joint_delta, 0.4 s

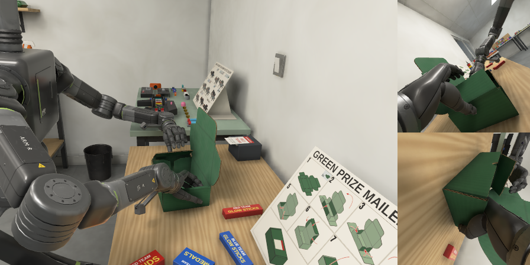R joints 56 52 -82 105 39 -23 -43, 520 -142 806, 79 -3 -61, -6 99 -12, 6, tips 12 32 123, 21 53 125, 5 53 124, -12 54 121, -27 52 109. L joints 42 39 -51 83 142 -54 -93, 470 61 885, 7 -76 -64, -5 64 -76, 89, tips 15 7 124, 21 -98 125, 4 -98 125, -12 -99 121, -27 -95 107. Torso joints 281. Base. Camera 342 -895 1325, 21 91 -35, 98 -21 4

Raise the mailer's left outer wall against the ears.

R486499503491484509502494t504510497i500492497m499499499r500500500l500500500 L485504508517502526500495t500496501i500501500m500500500r500500500l499497498 B500500500
